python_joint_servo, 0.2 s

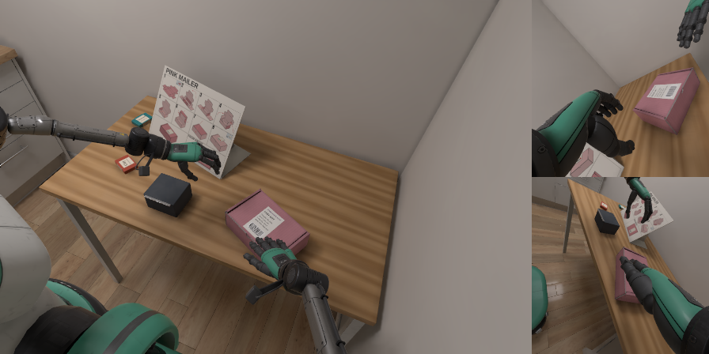R joints 24 110 -43 128 120 -30 -35, 347 -312 168, -3 3 -100, 73 69 1, 30, tips 56 104 74, 27 143 97, 5 153 102, -18 145 97, -40 123 85. L joints 108 28 -131 84 25 15 77, 580 -6 193, 21 -38 -90, -43 79 -43, 63, tips 15 -8 124, 21 -85 125, 4 -86 125, -12 -86 122, -27 -88 109. Torso joints 357. Base. Camera 7 -389 937, 64 20 -74, 37 -93 6
right.servo_j([0.412, 1.928, -0.743, 2.227, 2.091, -0.532, -0.619])
right.gripper.move(0.030)
right.move_thumb(0.056, 0.104, 0.074)
right.move_index(0.027, 0.143, 0.097)
right.move_middle(0.005, 0.153, 0.102)
right.move_ring(-0.018, 0.145, 0.097)
right.move_little(-0.040, 0.123, 0.085)
left.servo_j([1.887, 0.496, -2.283, 1.461, 0.439, 0.259, 1.341])
left.gripper.move(0.063)
left.move_thumb(0.015, -0.008, 0.124)
left.move_index(0.021, -0.085, 0.125)
left.move_middle(0.004, -0.086, 0.125)
left.move_ring(-0.012, -0.086, 0.122)
left.move_little(-0.027, -0.088, 0.109)
torso.move(0.357)
base.move(0.000, 0.000, 0.000)

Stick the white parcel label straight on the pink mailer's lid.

right.servo_j([0.419, 1.928, -0.749, 2.223, 2.105, -0.545, -0.630])
right.gripper.move(0.029)
right.move_ring(-0.018, 0.145, 0.098)
left.servo_j([1.895, 0.491, -2.296, 1.451, 0.438, 0.273, 1.352])
left.move_index(0.021, -0.086, 0.125)
